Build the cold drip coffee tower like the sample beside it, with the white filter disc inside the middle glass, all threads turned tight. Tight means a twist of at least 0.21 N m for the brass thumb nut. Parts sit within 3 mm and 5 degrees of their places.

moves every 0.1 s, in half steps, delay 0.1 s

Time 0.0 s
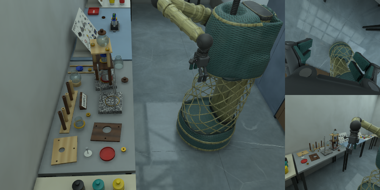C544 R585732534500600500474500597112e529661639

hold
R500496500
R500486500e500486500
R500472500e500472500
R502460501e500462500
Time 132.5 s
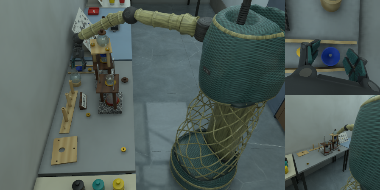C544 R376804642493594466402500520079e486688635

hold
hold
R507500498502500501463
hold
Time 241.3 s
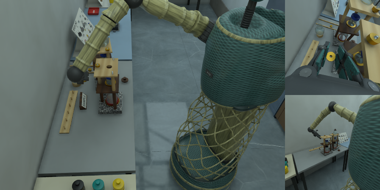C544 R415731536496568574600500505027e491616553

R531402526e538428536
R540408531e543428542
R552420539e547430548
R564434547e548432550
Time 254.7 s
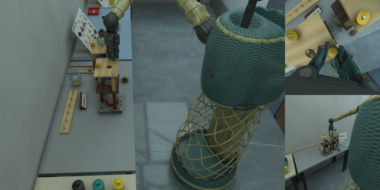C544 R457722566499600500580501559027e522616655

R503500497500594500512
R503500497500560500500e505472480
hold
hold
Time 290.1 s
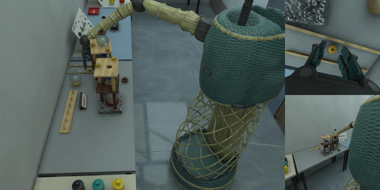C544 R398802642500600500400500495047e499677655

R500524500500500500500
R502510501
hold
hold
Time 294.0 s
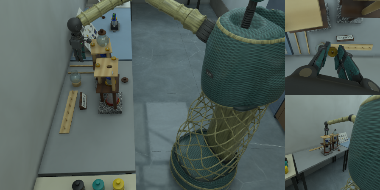C544 R405731574499600500488500401025e498649647

R569434447501438498500e518484517
R576434444500440500500
R579440440500442500500
R579444440501444498500
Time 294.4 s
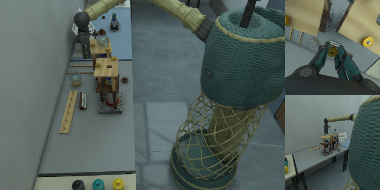C544 R423716561499600500538501408025e502645650

R579448442501446498500
R580452445499450497500e508486503
R581456443499454497500e503488499
R582460439501460498500
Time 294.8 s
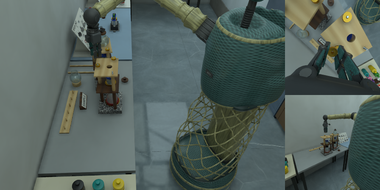C544 R437707551499600500566500425025e503641651

R584468434501476498500
R586480434
R577500442e493486483
R562526454498500499500
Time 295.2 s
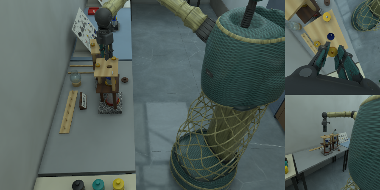C544 R455703537499600501574501433025e502636647

R540546469
R521552482
R509534492
hold
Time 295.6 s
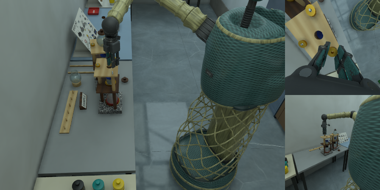C544 R461712533500600500574500433025e500637645

hold
hold
R495512490
R490526480
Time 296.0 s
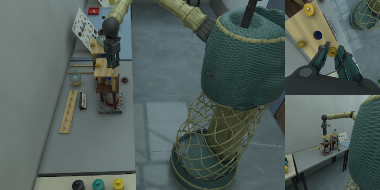C544 R460714532500600500574500433025e500637644

R491528484
R496524492
R500520500e494514498
R502516501
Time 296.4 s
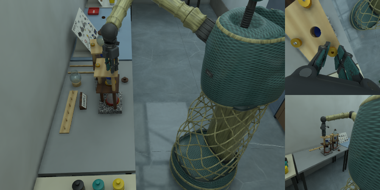C544 R459719530500600500574500433025e498638641

R501510498
hold
hold
hold
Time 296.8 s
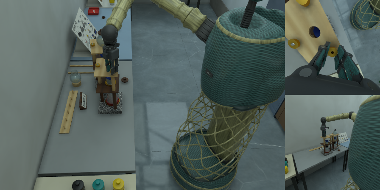C544 R459721530500600500574500433025e497639641

R502506501
R502512501
R500512500
R502508501
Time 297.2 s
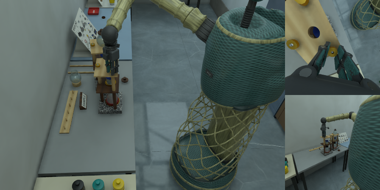C544 R459723530500600499574500433025e497640641

hold
hold
R503504499501542498500
R503504499501586498500e500490494
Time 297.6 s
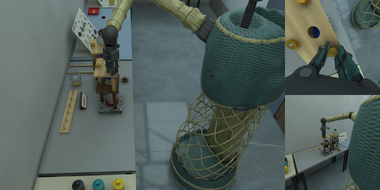C544 R459723530500600499566500425025e497639641

R503504499501602498500
R503504499501604498500e502486494
R501504498501604498500
R501504498501604498500e503484492
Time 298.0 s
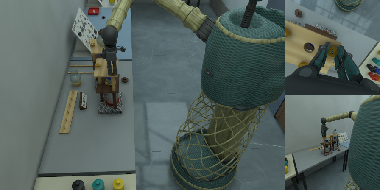C544 R459723530500600499495499400025e498635640

R501504498500604500500
R501504498500604500500e504482493
R501504498501606498500
R501504498501604498500e503482492
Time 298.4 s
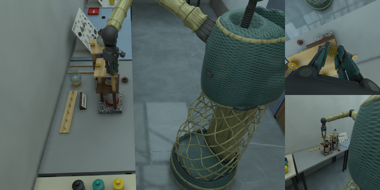C544 R459723530500600499427500432025e499631638

R501504498500604500500
R501504498500604500500e504480489
R501504498501606498500
R499504497501604498500e505478487
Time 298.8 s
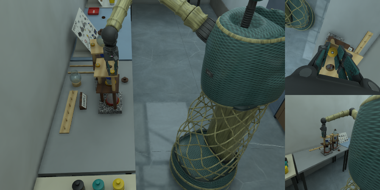C544 R459723530500600499400500502025e500626636

R499504497501604498500
R499504497500604500500e507474486
R499504497500604500500
R499504497500604500500e508470482
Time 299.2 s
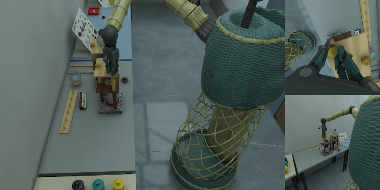C544 R459723530500600499430501571025e502620633

R499504497500606500500
R499504497500606500500e510466478
R499504497500604500500
R499504497500604500500e510462472
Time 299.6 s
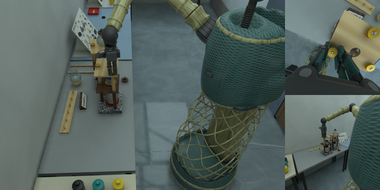C544 R459723530500600499500501600025e504613628

R499504497500604500500
R499504497500604500500e514460467
R499504497500604500500
R499504497500604500500e517456457
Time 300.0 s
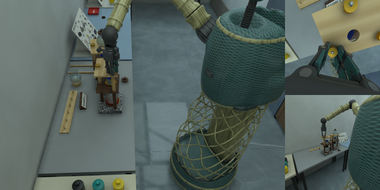C544 R459723530500600499570501572025e507604621

R497504497500604500500
R497504497500606500500e518452447
R497504497500606500500
R497504497500598500514e522454442
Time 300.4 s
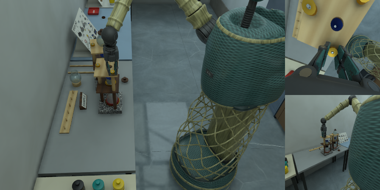C544 R459723530500600499600500502025e512593610

R497504497502562501500
hold
hold
hold
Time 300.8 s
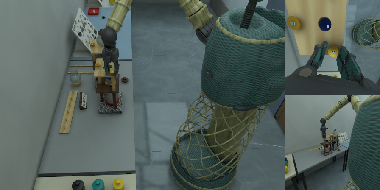C544 R458724530500600500597500475039e513590605

R502498501
hold
hold
hold
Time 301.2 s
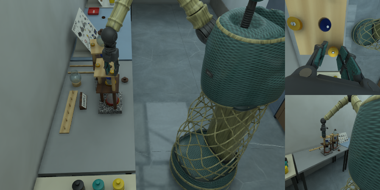C544 R458724530500600500597500476039e513590605

hold
R499500502
hold
hold
